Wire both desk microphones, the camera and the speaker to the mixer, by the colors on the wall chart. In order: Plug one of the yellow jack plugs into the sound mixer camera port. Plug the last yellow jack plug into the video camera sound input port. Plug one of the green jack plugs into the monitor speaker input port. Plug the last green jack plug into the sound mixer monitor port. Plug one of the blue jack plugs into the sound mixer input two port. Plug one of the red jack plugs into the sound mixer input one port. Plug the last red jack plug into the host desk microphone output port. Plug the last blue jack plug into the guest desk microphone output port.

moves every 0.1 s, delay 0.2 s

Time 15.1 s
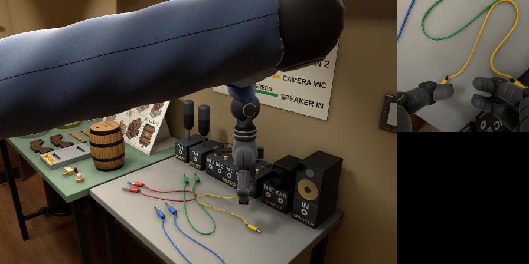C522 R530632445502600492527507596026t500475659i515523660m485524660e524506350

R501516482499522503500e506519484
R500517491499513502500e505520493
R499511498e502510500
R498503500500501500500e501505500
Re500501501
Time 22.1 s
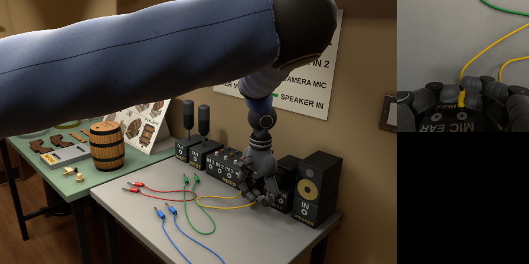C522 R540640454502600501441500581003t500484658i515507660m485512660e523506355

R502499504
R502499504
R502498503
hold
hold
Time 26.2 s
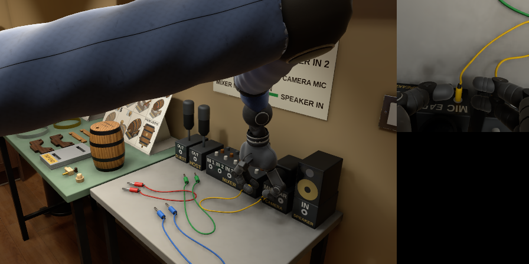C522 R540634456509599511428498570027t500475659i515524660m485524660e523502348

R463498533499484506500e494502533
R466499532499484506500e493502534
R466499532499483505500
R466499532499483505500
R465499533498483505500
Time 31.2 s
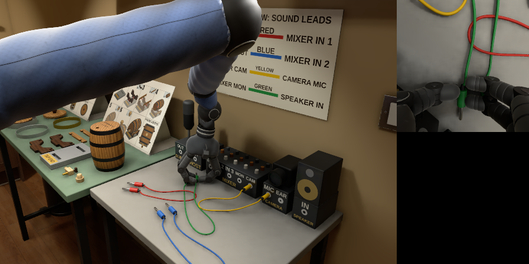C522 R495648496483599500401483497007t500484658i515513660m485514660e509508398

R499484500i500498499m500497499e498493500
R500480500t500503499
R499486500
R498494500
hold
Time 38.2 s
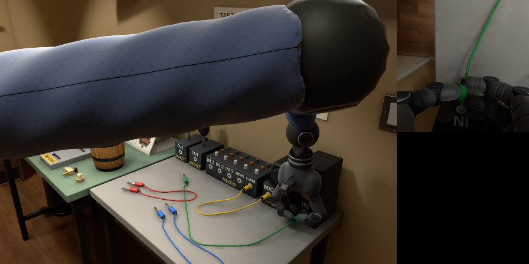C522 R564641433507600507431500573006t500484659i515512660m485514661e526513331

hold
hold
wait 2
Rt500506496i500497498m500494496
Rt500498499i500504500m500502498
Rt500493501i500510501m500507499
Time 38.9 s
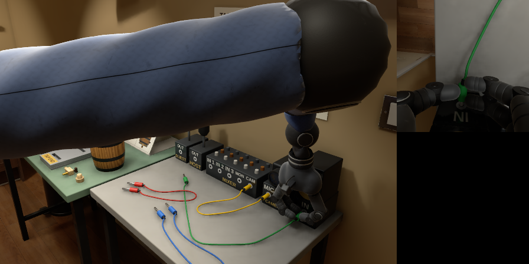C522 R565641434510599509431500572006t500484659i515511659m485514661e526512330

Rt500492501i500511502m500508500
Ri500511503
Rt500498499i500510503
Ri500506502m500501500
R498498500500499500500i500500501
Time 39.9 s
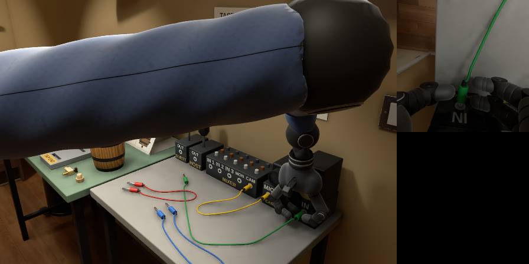C522 R565641434509599509427500568023t500477658i515523660m485522660e526512329

hold
hold
hold
Rt500504501i500495500m500495500
R499498501
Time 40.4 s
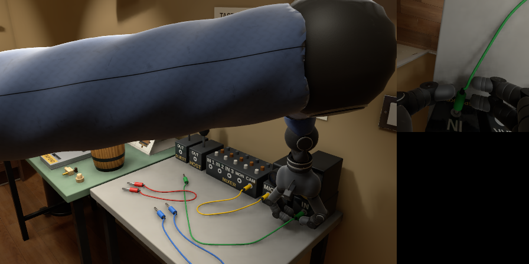C522 R563642432507599510421500561022t500477658i515521660m485522660e526512328

Rt500504500i500495500m500495500
Rt500504500i500494500m500495500
Rt500499500m500495500
Ri500494500m500495500
Rt500498499i500494499m500495500
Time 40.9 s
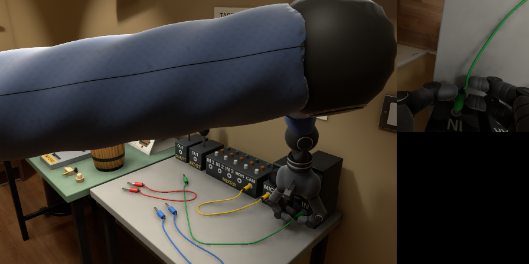C522 R563642433507599510421500561012t500481659i515516661m485515660e526512328

Ri500493499m500495500
Ri500493499m500499500
Ri500494499
Ri500493499
Rt500506498i500496497m500495498
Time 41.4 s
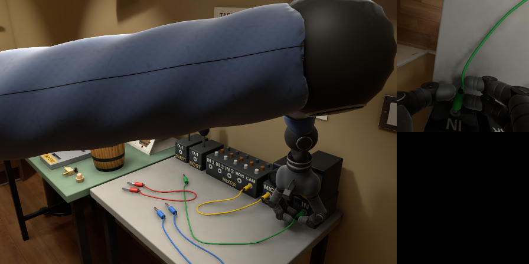C522 R563642433507599510421500561009t500478659i515510661m485511661e526512328

Rt500511496i500493495m500491496
Rt500515493i500490493m500488494
hold
Ri500490494
R501498502
R504499504
R505498506i500490494
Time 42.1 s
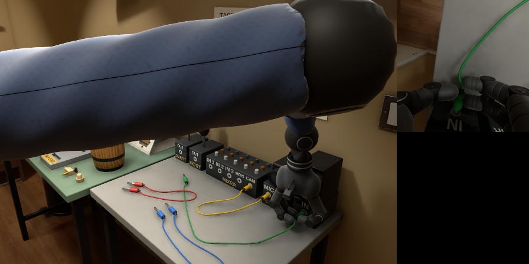C522 R563642433507599510421500561005t500482658i515507660m485510660e526512328

R507498508
R508499508
R507498507
R505497505
R504498504
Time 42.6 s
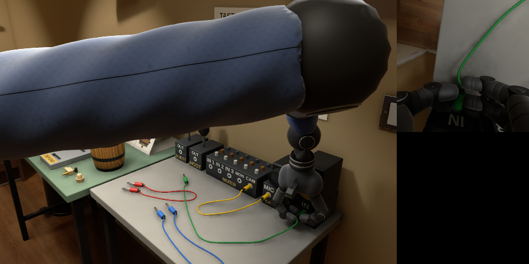C522 R565642435507599510421500561004t500482658i515507660m485511660e526513331

R501498502
R499498500
R499498500
R499498500
hold
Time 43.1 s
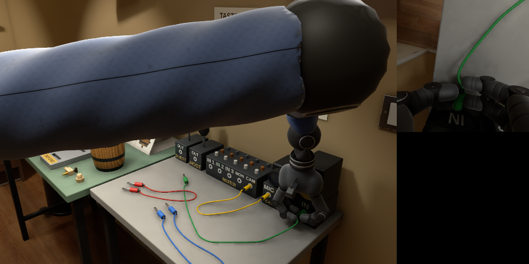C522 R565642435508599510421500561004t500482658i515507660m485511660e526513330

hold
Rt500511494i500493495m500490495
Rt500504498i500502498m500499498
Rt500496500i500513500m500509499
Rt500493501i500515500m500510499
Rt500492501i500514500m500512500
Rt500495501m500507501
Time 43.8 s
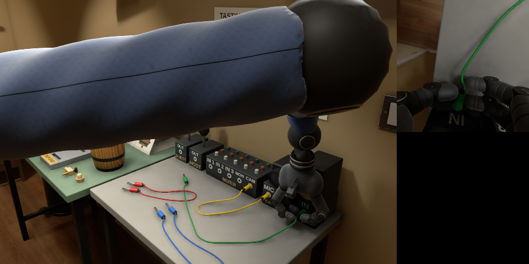C522 R565642435507599510421500561012t500480658i515514660m485515659e526513330

Rt500499500i500503500
hold
Ri500499500
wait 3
R494486496e499493498
R488475493500499499500e498487491
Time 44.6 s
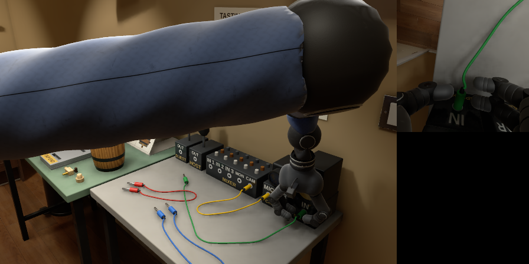C522 R565642435507599510421500561026t500475659i515524660m485524660e526513330

R477473501499496499500e497485496
R466482512498493500500e498491510
R460490524497490500500e498492523
R459495531497488500500e498494531
R459497534497487500500e497494536
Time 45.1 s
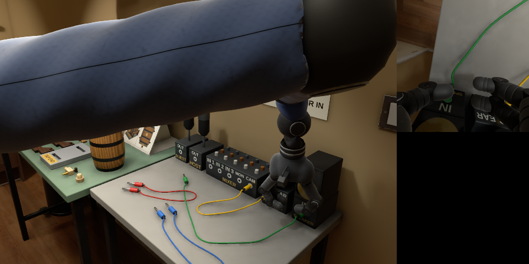C522 R556633435508599509418501557026t500475659i515524660m485524660e525506329

R459497533497486500500e496495537
R459497533498485499500e495495537
R459498533498485499500
R459498533497484499500
R460498533497484499500
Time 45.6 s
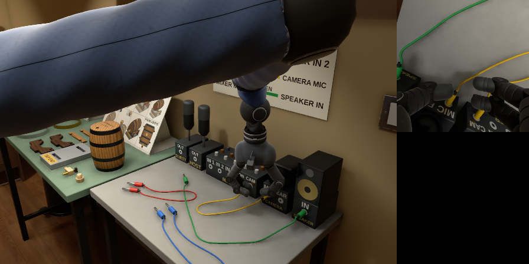C522 R536632452507600506406504535026t500475659i515524660m485524660e523502347

R460499534498484498500e489496542
R460499533498484498500e487495543
R459499533498485498500e486496543
R459500533498485498500e485499542
R459501533498486498500e484501542
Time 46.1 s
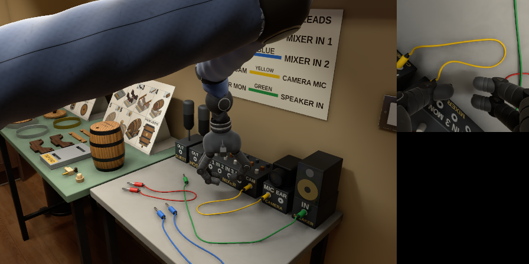C522 R515632470508600504400508506026t500475659i515524660m485524660e518499369

R460503533499487498500e483502541
R461506533499489498500e482504541
R463510530499491499500e482509540
R472514522500494499500
R483515512500497499500
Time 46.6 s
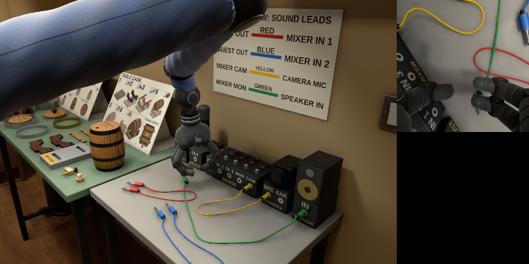C522 R494634488511599503403512481026t500475659i515524660m485524660e509498392

R493510505
R498502502501499500500
hold
hold
R499508499500502500500t500502500i500498501m500498500
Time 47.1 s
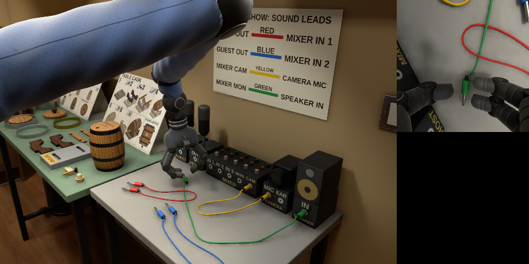C522 R487640495512599503404512475026t500475659i515524660m485524660e505501401

R499516498500503500500t500502499i500499500m500498499
R499519498t500502500i500498500m500498500
R499515499500501500500t500503499i500498499m500497499
R498510499t500499500i500499500m500500501
R498506500t500499500
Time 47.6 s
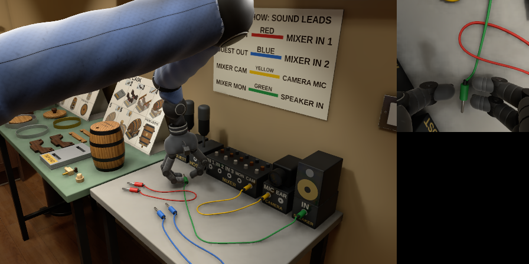C522 R487646494512599503403512477023t500477658i515523660m485522660e506506402

Rm500501500
hold
hold
Rt500504500i500496500m500496500
Rt500505500i500495500
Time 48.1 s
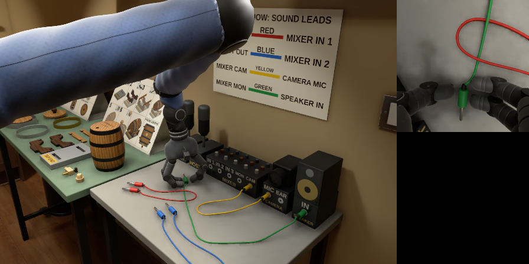C522 R487649494512599503403512477023t500477658i515522660m485522660e506508402

Rt500505500m500495500
Rt500504500i500495500m500495500
Ri500495500m500495500
Rt500498500i500498500m500499500
Rt500501499i500498499m500498499
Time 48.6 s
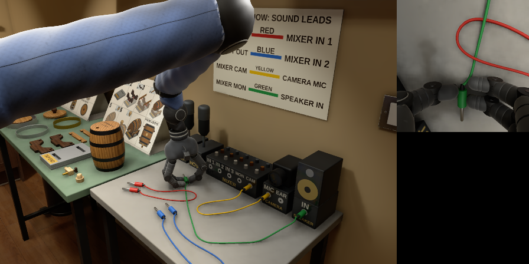C522 R487649494512599503403512477012t500482659i515516660m485516660e506508402

Rt500504498i500496498m500497498
Rt500506497i500495497m500495498
hold
Rt500505498
Ri500496498
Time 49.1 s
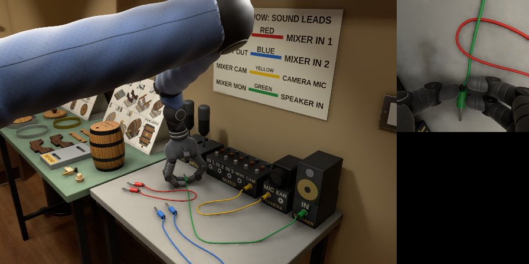C522 R487649494512599503403512477009t500483658i515514660m485514659e506508402

hold
Ri500496498
Rm500496498
Ri500496498
hold
hold
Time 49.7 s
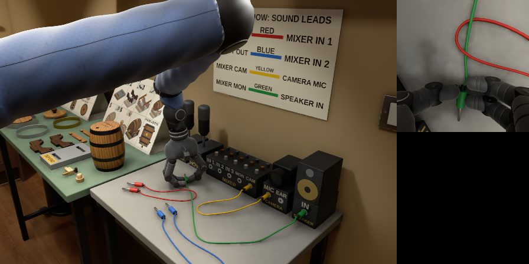C522 R487649494512599503403512477007t500484658i515514660m485514660e506508402

R498495500
R498491500
R499489500e499493499
R499488500
R498483500
R498480500
R499485500
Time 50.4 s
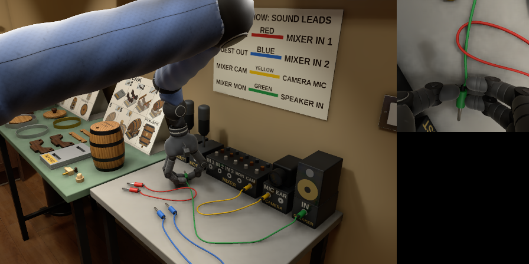C522 R487645494512599503403512477007t500484658i515514660m485514660e506505402

hold
hold
hold
R503488497500506499500
R509477491501512498500
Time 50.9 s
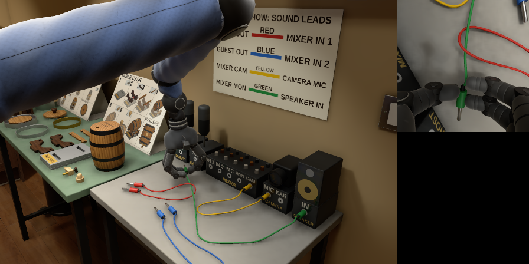C522 R487640494512599503403512477007t500484658i515514660m485514660e506502400

R518477482501521497500e506490484
R525485476500528497500e507496485
R528492474499531496500e507502488
R527497475499532495500e506506492
R526500475498532495500e504505495
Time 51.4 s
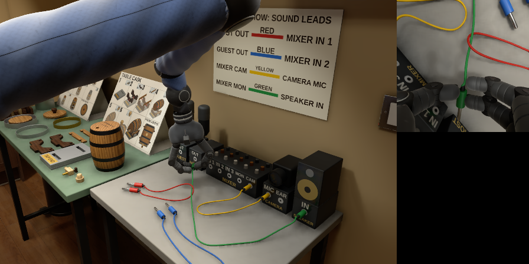C522 R494633487516599500401516506007t500484658i515514660m485514660e508498394

R527502476498532496500e498495501
R530508479498529496500e498500504
R532514484498525496500e501512505
R525519492498515498500e503520506
R515517500e501516508
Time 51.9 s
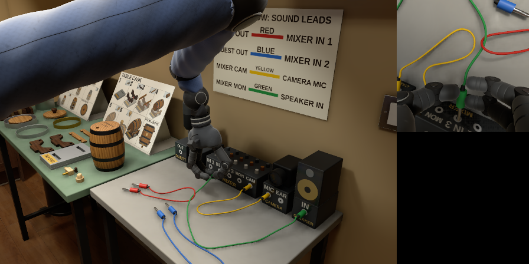C522 R510634474519597487422523558007t500484658i515514660m485514660e509497391

R505509502
R500501501
hold
hold
hold
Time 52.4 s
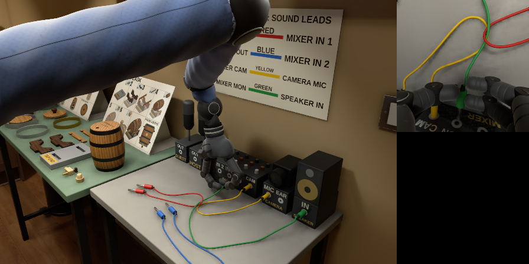C522 R518641472519597482431526567007t500484658i515514660m485514660e510503393

R501500501
R503501501500499499500
R504500502
R503499503
R503499504
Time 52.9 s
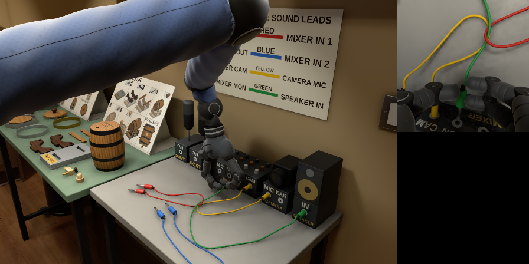C522 R519641472519597483430526567007t500484658i515514660m485514660e510503393

R503499504
R503498505
R503498504
hold
hold
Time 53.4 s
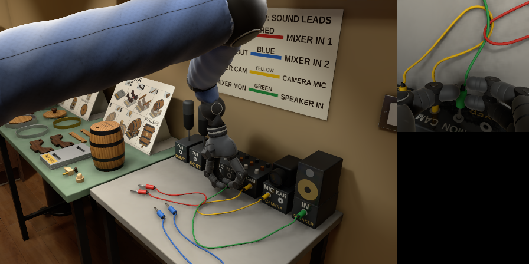C522 R521641474520597483430526567007t500484658i515513660m485513659e510504394

hold
hold
R499499501
R499499501501500499500t500507496i500494497m500494497
R500499501503500497500t500508496i500493497m500492497
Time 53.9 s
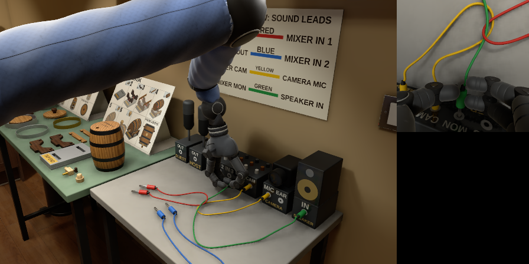C522 R522641475520597483430526567007t500484658i515513660m485514659e510504394

R501499502505500495500
R502499503505500494500t500509496i500493497
R504499505504500495500
R507499508m500491496
R509499509t500509495i500494497
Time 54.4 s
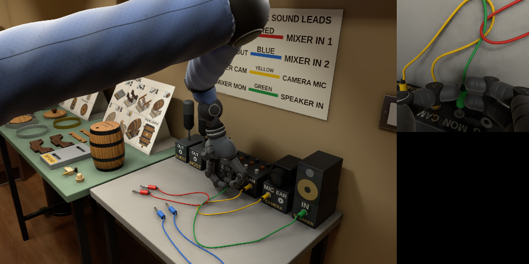C522 R522642475526596488432527568005t500485658i515511659m485513660e511503392

R511499511
R509500510
R506499506
R502499502
R499499500e499500501
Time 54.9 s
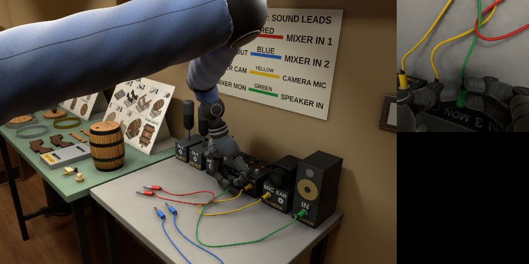C522 R526642479527596490432527568005t500485658i515511659m485513660e510505394

R498500499
R498500499
hold
hold
hold
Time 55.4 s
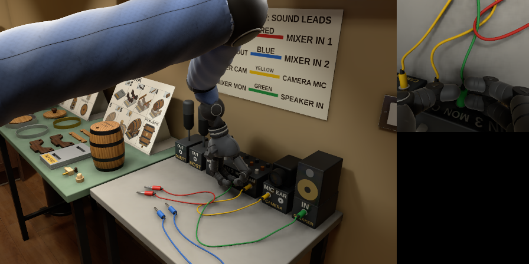C522 R526642479528596490432527569005t500485658i515511659m485513660e510504393

hold
hold
hold
hold
hold
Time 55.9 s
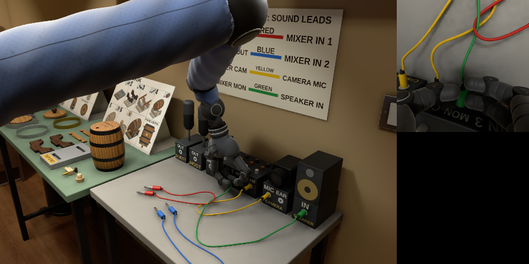C522 R526642479528596490432527569005t500485658i515511659m485513660e510504393

hold
Rt500508496i500496498m500493497
Rt500501498i500502499m500500498
Rt500493500i500510501m500507500
Rt500490501i500512501m500510500
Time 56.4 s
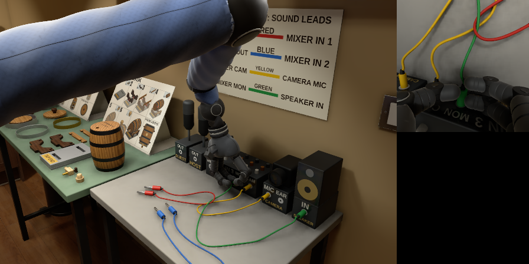C522 R526642478528596490432527569005t500485658i515511659m485513660e510504393

Rt500490502i500512502m500510501
Rt500495501i500506501m500505501
Rt500499500i500501500
hold
hold
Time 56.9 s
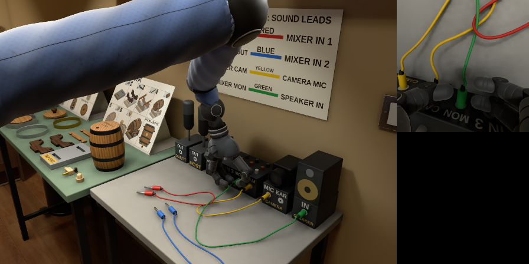C522 R526642478528596490432527569027t500474659i515524660m485524660e510504393

hold
R492487498500499500500
R484476494501497501500
R475474486502488504500
R468480479503478507500e513482459
R466488476503471510500e515487454
R467494478502469512500
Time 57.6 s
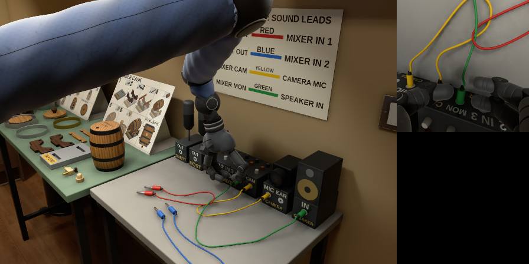C522 R520635476526596493427524563026t500475659i515524660m485524660e511498387

R469499481500469512500
R470499483499468512500
R470499483498468512500e506501478
R470499483497468513500e503499486
R469501483496468512500e501499495
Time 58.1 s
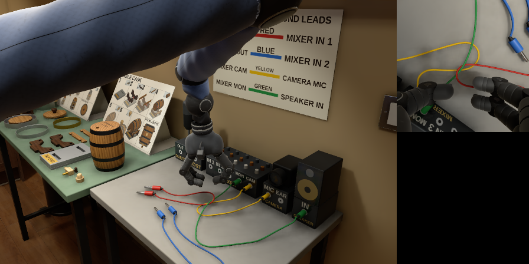C522 R503632465507600506401506515026t500475659i515523660m485524660e517494366

R468502482494469511500e499499505
R465506481493469510500e496500515
R465510482493471509500e494501522
R474515487494480506500e496506521
R485516493496490503500e502517513
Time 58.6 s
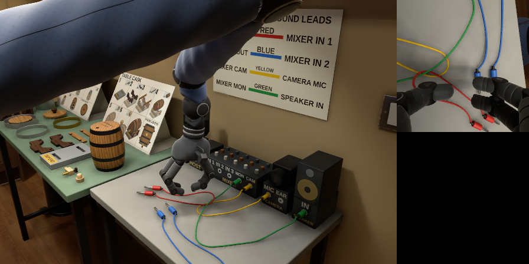C522 R486633455486599496410486459026t500475659i515523660m485524660e517492365

R493511496498496502500e505518504
hold
hold
hold
R498508500500502499500t500501500m500499500
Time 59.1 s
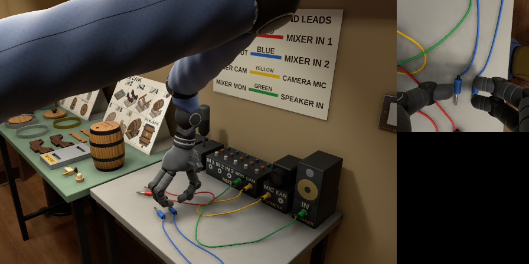C522 R479639450481597487421477443026t500475659i515523660m485524660e517496371

R499517499500504499500t500503499i500498499m500498499
R499520499t500501500i500499500m500499500
R500515500500502500500t500502499i500498499m500498499
R499510500t500504499i500497499m500496499
R498505500t500506498i500496498m500495498
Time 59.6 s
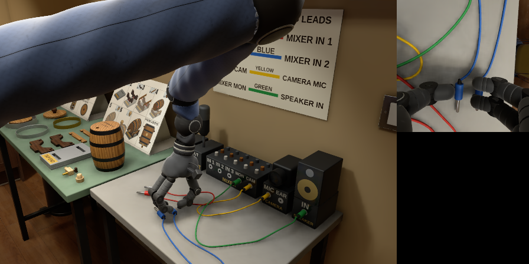C522 R478645450482597487419478446023t500477658i515522660m485523660e518501372

R498501500t500499501i500500501m500500501
Rm500502501
Rt500495502
Rt500496502
Rt500503501i500496500m500496500
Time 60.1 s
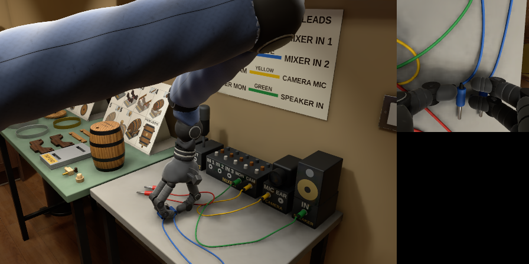C522 R478648450481597488418478447019t500479658i515521660m485520660e518503372

R499500500t500505501i500495500m500495500
Rt500505500i500495500m500495500
Rt500504500i500495500m500495500
Rt500503500i500495500m500495500
Rt500500499i500498499m500499499
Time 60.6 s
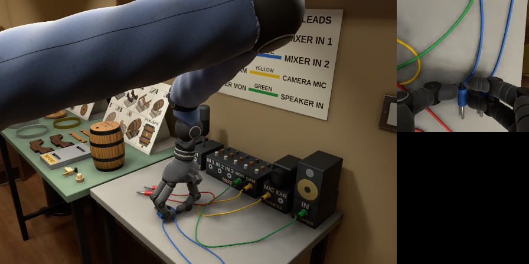C522 R479648450482598488418478447012t500482659i515517660m485516660e518503372

Rt500503498i500497498m500497498
Ri500497498
Rm500497499
hold
hold
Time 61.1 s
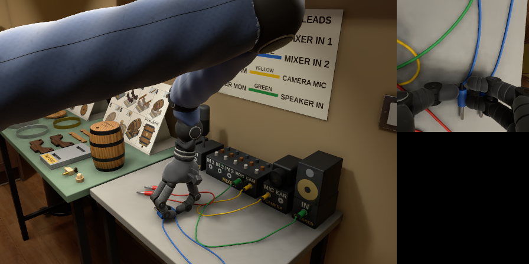C522 R478649450481597488418478447010t500483658i515515660m485515660e518503372

hold
hold
hold
R499495500
R499491500
R498489500
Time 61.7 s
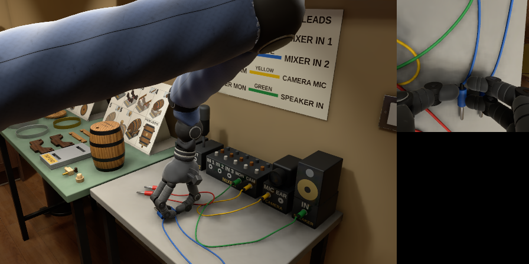C522 R478649450481597488419478447009t500483658i515515660m485514660e518503372

R498488500t500503499i500496498
R499483500m500497499e498488496
R499480500t500504498i500496498
R498486501t500505498i500496498m500496498
R498495500i500496498
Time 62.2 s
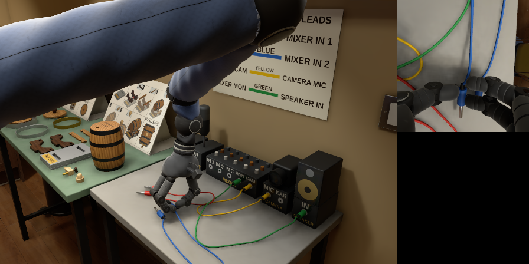C522 R478643450481597488418478447008t500483658i515514660m485514660e518499370

R499499500
Ri500496498m500495498
Rt500505497
R499497501500501500500
R502488507501507499500i500496498
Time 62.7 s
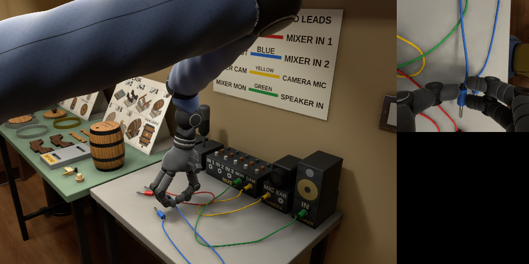C522 R478640450481597487418478447007t500484658i515513660m485514660e517497370

R507479514502515498500
R512479522504524497500
R516486528504532496500e505507490
R517493530504535495500e504510496
R514497529503535495500e503512501
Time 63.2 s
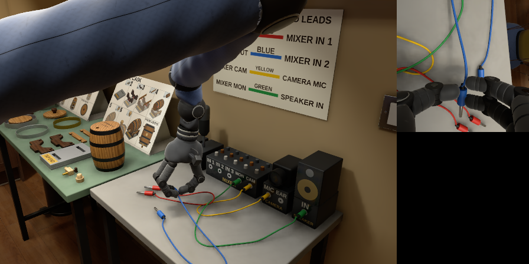C522 R482633456482598494409481464007t500484658i515513660m485514660e518496366

R513498528503535494500e502512505
R513499528502535494500e500511512
R514499529501535493500e497510520
R515503529500535493500e495512526
R518509532500534494500e492514533
